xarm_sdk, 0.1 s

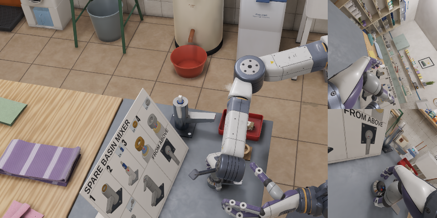R 542 4 30, 0 0 -100, 10 -100 0, 67, tips 15 6 124, 23 88 126, 6 88 125, -10 40 66, -21 39 59. L 520 233 337, 72 -67 15, -69 -70 18, 96, tips 15 12 123, 21 -106 124, 4 -106 125, -13 -107 122, -28 -104 102. Camera 685 781 1218, 0 -68 -73, -99 8 -7
right.set_servo_cartesian([542.0, 3.9, 30.0, -179.8, 0.0, 5.6])
right.set_gripper_position(597)
right.move_thumb(15.1, 5.8, 124.3)
right.move_index(23.4, 88.3, 125.6)
right.move_middle(6.3, 88.1, 125.1)
right.move_ring(-9.8, 40.1, 65.8)
right.move_little(-21.4, 38.8, 59.3)
left.set_servo_cartesian([519.9, 233.2, 336.6, 49.8, -76.3, 86.4])
left.set_gripper_position(850)
left.move_thumb(15.0, 12.0, 123.1)
left.move_index(21.1, -105.6, 124.2)
left.move_middle(4.0, -106.2, 125.3)
left.move_ring(-12.6, -106.9, 121.5)
left.move_little(-28.2, -104.4, 102.2)

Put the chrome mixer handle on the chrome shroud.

right.set_servo_cartesian([542.2, 4.0, 19.7, -179.8, -0.1, 5.6])
right.set_gripper_position(393)
right.move_thumb(15.1, 18.7, 124.3)
right.move_index(23.4, 77.0, 125.6)
right.move_middle(6.3, 75.7, 125.1)
right.move_ring(-9.8, 40.3, 65.9)
right.move_little(-20.8, 39.0, 58.6)
left.set_servo_cartesian([520.0, 233.2, 336.7, 49.9, -76.3, 86.3])
